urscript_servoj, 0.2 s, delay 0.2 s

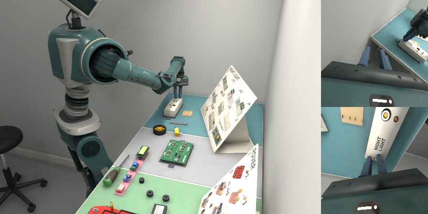R joints 58 -2 -53 52 -137 94 153, 557 -18 55, 0 1 -100, -92 38 0, 16. L joints -3 41 -12 131 -154 57 19, 456 214 139, 77 -28 -57, -34 -94 1, 27. Torso joints 483. Base. Camera -345 -1211 732, 49 75 -45, 83 -55 -1
servoj([1.0160, -0.0285, -0.9313, 0.9031, -2.3952, 1.6463, 2.6723]) # right
rq_move(219) # right
servoj([-0.0602, 0.7213, -0.2154, 2.2842, -2.6791, 0.9892, 0.3278]) # left
rq_move(192) # left
set_torso([0.483])
set_base([0.000, 0.000, 0.0000])

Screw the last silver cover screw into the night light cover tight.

servoj([1.0714, 0.0064, -1.0713, 0.9050, -2.2569, 1.5977, 1.8387]) # right
set_base([0.000, 0.000, 0.0001])
